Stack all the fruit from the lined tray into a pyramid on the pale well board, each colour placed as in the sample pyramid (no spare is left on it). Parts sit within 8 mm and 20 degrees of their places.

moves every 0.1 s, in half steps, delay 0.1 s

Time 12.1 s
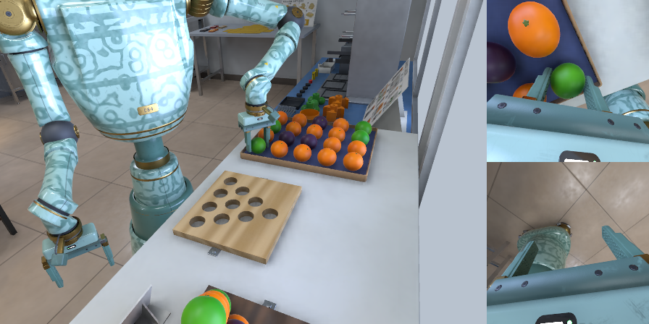C531 R388657377499600500414499449110e362591444 L502627474500600500408500460053e533539530

hold
L496482496
L493464488
L486454469
L477452449500502498500
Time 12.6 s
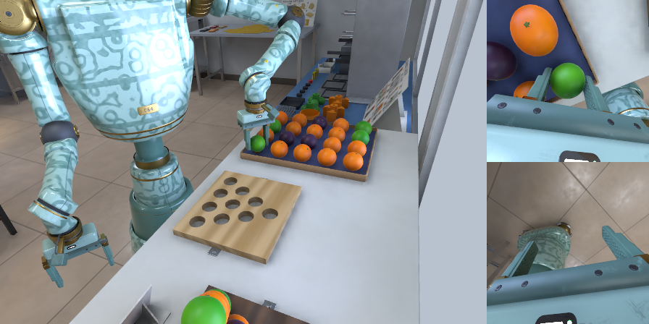C531 R388657377499600500414499449110e362591444 L501624473500600500408500460053e534538530

L466454428
L461460416500502500500
L457468407
L455474405500502500500
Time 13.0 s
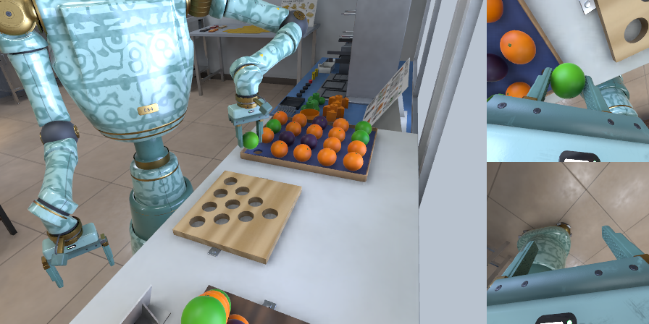C531 R388657377499600500414499449110e362591444 L495615459500600500408500462053e534542517

L455480405
L455484405500502500500
L455488405498502500500
L455492405498504500500
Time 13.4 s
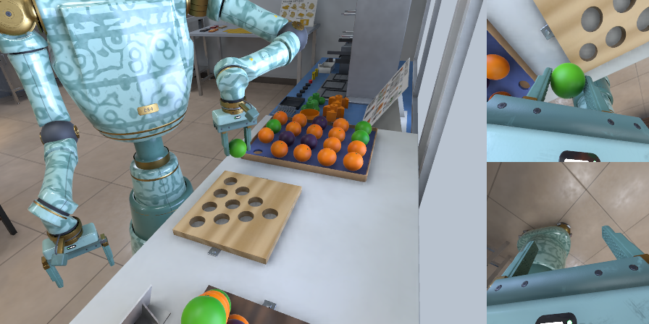C531 R388657377499600500414499449110e362591444 L484610437500600501407500463053e528547490

L455498405
L456502403
L454506403498502500500
L455510405
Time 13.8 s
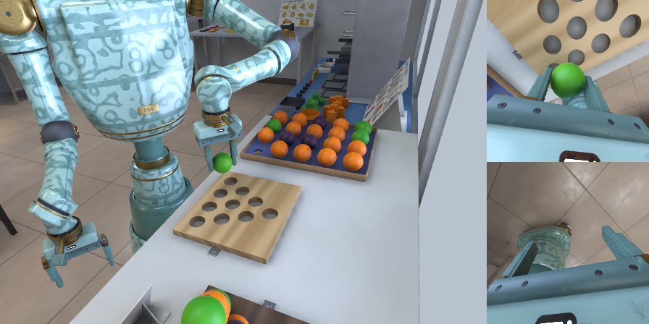C531 R388657377499600500414499449110e362591444 L476610419500600501407500464053e520548475

L455518407498502500500
L459526409498502500500
L465532422498502500500
L471536440498502500500
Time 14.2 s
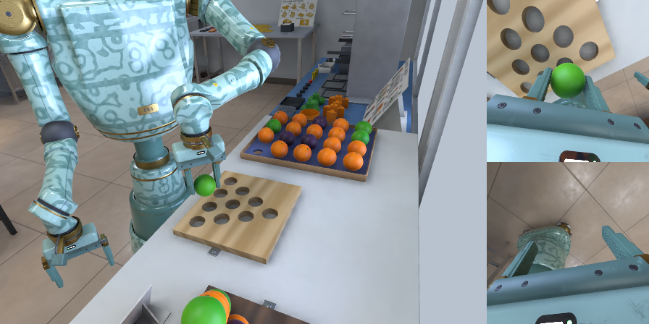C531 R388657377499600500414499449110e362591444 L467613399500600501406500466053e505550459

L482534461
L491528477
L498516492
L500506498498502500500
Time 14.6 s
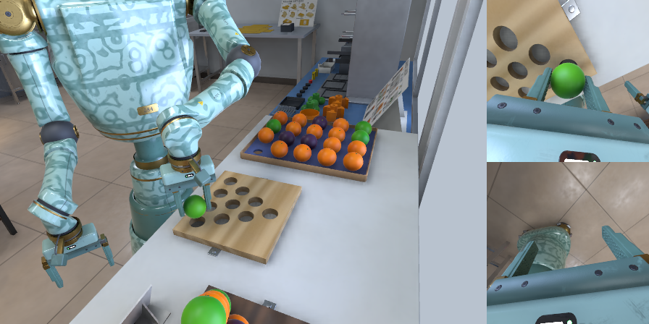C531 R388657377499600500414499449110e362591444 L462620389500600501406500467053e493552453

hold
hold
L502516504
L500532504
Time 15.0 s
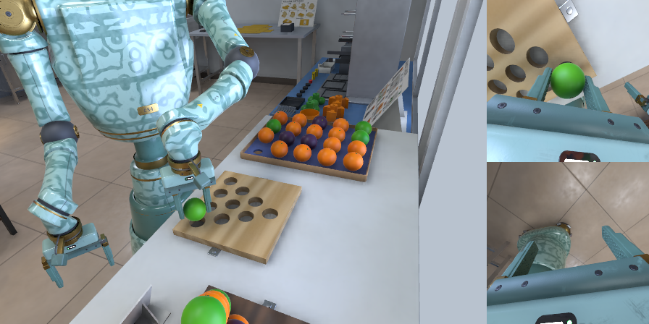C531 R388657377499600500414499449110e362591444 L462621389500600500405500467053e493552453

L500530504
L500516502
L500506502
L498502502
